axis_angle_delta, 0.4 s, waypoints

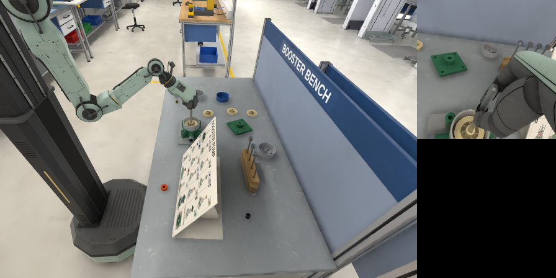R 560 142 197, 16 26 -95, 86 -50 1, 5, tips 21 38 148, 21 70 150, 8 54 77, -13 51 67. Base. Camera 565 -767 808, 8 73 -68, 100 -6 4

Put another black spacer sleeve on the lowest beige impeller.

position: -0.1 0.0 -6.7; rotation: 0.27 -0.91 -0.31 0.2; gripper: 0.0; thumb: 0.0 1.0 -0.2; index: 0.1 -1.0 -0.3; middle: 0.0 0.0 0.0; ring: 0.0 0.1 -0.1
